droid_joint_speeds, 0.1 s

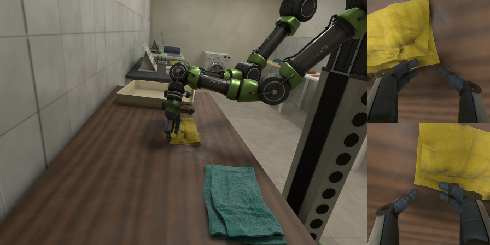R joints -20 29 65 -39 -94 -92, 633 -93 857, 0 2 -100, -33 94 2, 39, tips 0 -29 146, 12 27 146, -12 28 146. L joints -17 29 67 -32 -95 -93, 631 98 859, -4 -13 -99, 29 95 -14, 39, tips 0 28 146, 12 -27 147, -12 -27 147. Torso joints 661. Base. Camera 658 933 1249, -8 -92 -37, -99 4 10

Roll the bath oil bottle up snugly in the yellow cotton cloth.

[0.00, 0.05, -0.09, 0.00, -0.05, 0.13, 0.69, 0.000, 0.000, 0.000, 0.000, 0.000, 0.000, 0.000, 0.000, 0.000, 0.00, 0.02, -0.03, -0.01, -0.06, 0.12, 0.69, 0.000, 0.000, 0.000, 0.000, 0.000, 0.000, 0.000, 0.000, 0.000, 0.000, 0.000, 0.000, 0.00]
